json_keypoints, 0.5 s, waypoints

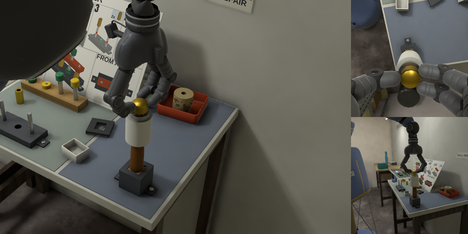R 703 -92 225, 1 0 -100, 92 40 1, 25, tips 0 -25 158, 15 23 160, -15 22 160. Base. Camera 416 -749 756, 39 69 -61, 90 -43 9
{"arm": {"points": [701.5, -91.9, 344.7, 681.8, -100.7, 224.6, 723.2, -82.9, 224.9], "thumb": [0.0, -24.9, 158.1], "index": [15.2, 22.7, 160.3], "middle": [-15.2, 22.5, 160.4]}, "base": [0.0, 0.0, 0.000]}

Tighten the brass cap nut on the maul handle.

{"arm": {"points": [702.3, -93.6, 343.6, 695.9, -119.1, 223.6, 710.0, -68.1, 223.6], "thumb": [0.0, -28.2, 158.0], "index": [15.2, 26.7, 160.3], "middle": [-15.2, 27.0, 160.3]}, "base": [0.5, -0.1, 0.000]}
